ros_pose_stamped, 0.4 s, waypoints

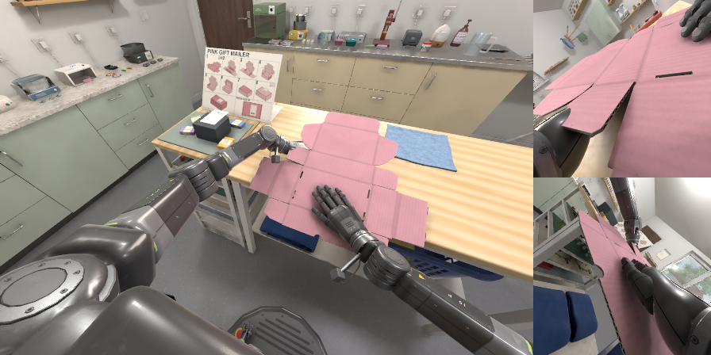R 472 -19 802, 58 20 -79, 46 72 52, 32, tips 56 103 75, 27 145 96, 4 154 101, -18 145 98, -40 123 85. L 667 126 813, 17 -30 -94, -47 81 -34, 29, tips 56 -104 74, 27 -143 96, 4 -153 102, -18 -145 97, -40 -123 85. Base. Head 24 44. Camera 98 33 1354, 61 29 -74, 41 -91 -3
right_pose: {position: {x: 0.4725, y: -0.0190, z: 0.8022}, orientation: {x: 0.315, y: 0.892, z: 0.202, w: 0.253}}
right_gripper: {position: 0.0316}
right_thumb: {thumb_x: 0.0557, thumb_y: 0.1029, thumb_z: 0.0749}
right_index: {index_x: 0.0271, index_y: 0.1447, index_z: 0.0958}
right_middle: {middle_x: 0.0044, middle_y: 0.1543, middle_z: 0.1010}
right_ring: {ring_x: -0.0180, ring_y: 0.1449, ring_z: 0.0976}
right_little: {little_x: -0.0399, little_y: 0.1225, little_z: 0.0849}
left_pose: {position: {x: 0.6672, y: 0.1261, z: 0.8132}, orientation: {x: -0.256, y: 0.951, z: -0.167, w: 0.042}}
left_gripper: {position: 0.0294}
left_thumb: {thumb_x: 0.0558, thumb_y: -0.1039, thumb_z: 0.0744}
left_index: {index_x: 0.0270, index_y: -0.1434, index_z: 0.0963}
left_middle: {middle_x: 0.0043, middle_y: -0.1531, middle_z: 0.1024}
left_ring: {ring_x: -0.0175, ring_y: -0.1451, ring_z: 0.0973}
left_little: {little_x: -0.0403, little_y: -0.1229, little_z: 0.0848}
base: {forward: 0.0000, left: 0.0000, turn_left: 0.000}
head: {pan: 0.420, tilt: 0.769}

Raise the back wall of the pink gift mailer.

right_pose: {position: {x: 0.4591, y: -0.0214, z: 0.7959}, orientation: {x: 0.339, y: 0.921, z: 0.157, w: 0.111}}
right_gripper: {position: 0.0321}
right_thumb: {thumb_x: 0.0601, thumb_y: 0.0998, thumb_z: 0.0776}
right_index: {index_x: 0.0277, index_y: 0.1412, index_z: 0.0993}
right_middle: {middle_x: 0.0043, middle_y: 0.1532, middle_z: 0.1023}
right_little: {little_x: -0.0400, little_y: 0.1225, little_z: 0.0849}
left_pose: {position: {x: 0.6672, y: 0.1265, z: 0.8130}, orientation: {x: -0.256, y: 0.951, z: -0.167, w: 0.043}}
left_gripper: {position: 0.0290}
left_thumb: {thumb_x: 0.0558, thumb_y: -0.1043, thumb_z: 0.0745}
left_middle: {middle_x: 0.0043, middle_y: -0.1532, middle_z: 0.1022}
left_ring: {ring_x: -0.0181, ring_y: -0.1450, ring_z: 0.0972}
base: {forward: 0.0000, left: -0.0002, turn_left: 0.000}
